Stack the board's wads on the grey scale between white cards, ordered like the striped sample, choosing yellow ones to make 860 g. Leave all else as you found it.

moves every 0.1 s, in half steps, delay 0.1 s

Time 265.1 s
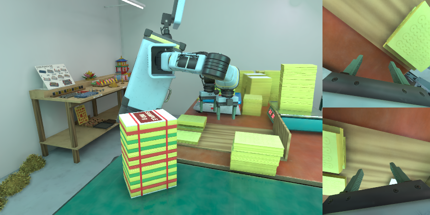C515 R589589518500600498600500506076e553511455 L573589557499600502400499493075e574511630

B479492449
B475491439
B473491433
B472491431
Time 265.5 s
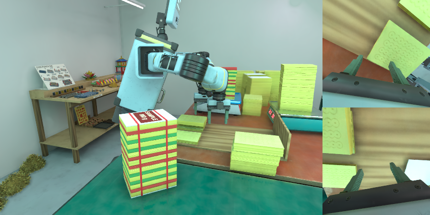C515 R569589500500600498600500491076e525511443 L559589541500600502400499508075e571511613

B473491434
B476491440
B481493451
L504500502500500500500 B486495463
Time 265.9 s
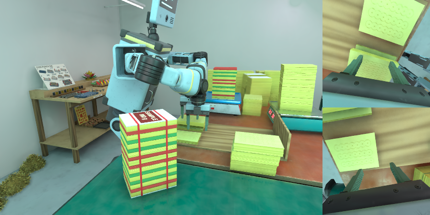C515 R539589480500600498596500472076e485511433 L537589523500600502404500528075e564511590

B492497479
hold
hold
hold
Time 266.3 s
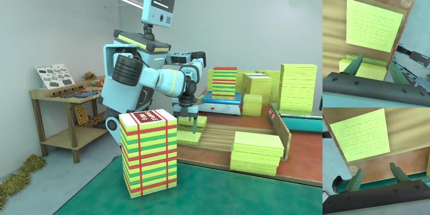C515 R527589475499600498594500465076e469511432 L529589517501600502406500535075e560511582

hold
hold
hold
hold
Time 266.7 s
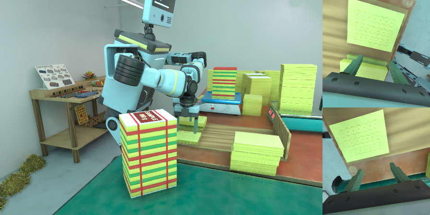C515 R528589475499600498594500465076e470511432 L529589517501600502406500535075e560511583

hold
hold
hold
R502528504e508522498 L500528498e502524496
